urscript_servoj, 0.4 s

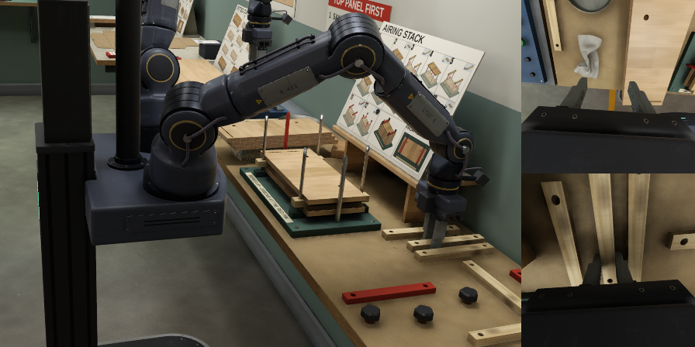R joints 17 52 2 73 -27 53 1, 564 -340 15, 0 0 -100, 1 -100 0, 21. L joints 7 10 -14 97 -17 67 -15, 400 393 227, 1 -1 -100, 0 -100 0, 66. Torso joints 510. Base. Camera -218 -1339 606, 33 87 -36, 94 -33 8
servoj([0.2903, 0.9095, 0.0410, 1.2765, -0.4741, 0.9183, 0.0094]) # right
rq_move(206) # right
servoj([0.1168, 0.1708, -0.2458, 1.6925, -0.3032, 1.1690, -0.2594]) # left
rq_move(102) # left
set_torso([0.510])
set_base([0.000, 0.000, 0.0000])

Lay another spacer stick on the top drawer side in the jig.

servoj([0.2754, 0.8280, 0.0484, 1.3019, -0.4597, 0.9765, 0.0010]) # right
rq_move(255) # right
set_base([0.000, 0.000, -0.0001])
